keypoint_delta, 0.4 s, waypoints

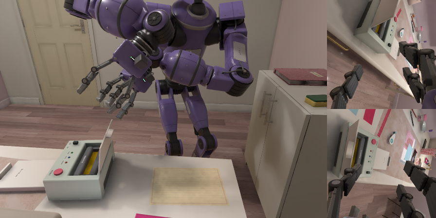R -176 218 540, -66 68 -31, -72 -70 -1, 80. L -176 310 681, -55 56 -62, -37 -83 -42, 80. Camera 449, -1 43 91, 100 1 0

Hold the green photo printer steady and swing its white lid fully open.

done
